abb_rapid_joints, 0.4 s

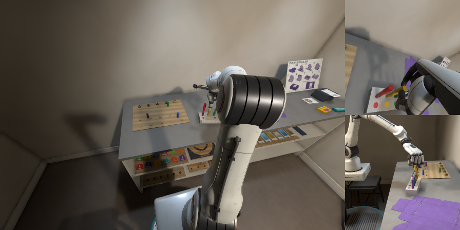R joints 25 15 103 -38 32 27, 635 -306 952, -3 -9 -100, 77 -64 3, 3, tips 24 48 154, 26 81 157, 9 64 89, -15 61 79, -31 59 72. Torso joints 448. Base. Camera 22 136 1519, 70 -17 -69, -24 -97 0
MoveAbsJ [24.8,15.5,102.8,-37.7,31.9,27.4], vmax, fine, tool0;
g_MoveTo 3.4;
Set_thumb [24.2,47.7,154.4];
Set_index [26.2,80.7,156.9];
Set_middle [9.2,64.2,89.1];
Set_ring [-14.7,61.0,79.3];
Set_little [-31.3,59.4,72.2];
Set_torso [448.3];
Set_base [0.0,0.0,0.0];

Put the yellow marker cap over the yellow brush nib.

MoveAbsJ [24.8,15.8,103.4,-38.2,30.9,28.6], vmax, fine, tool0;
g_MoveTo 0.0;
Set_thumb [25.6,53.7,152.4];
Set_index [27.1,74.9,154.3];
Set_middle [9.3,64.2,89.0];
Set_ring [-14.6,60.8,79.3];
Set_little [-30.3,58.8,72.7];
Set_base [0.0,-0.1,0.0];
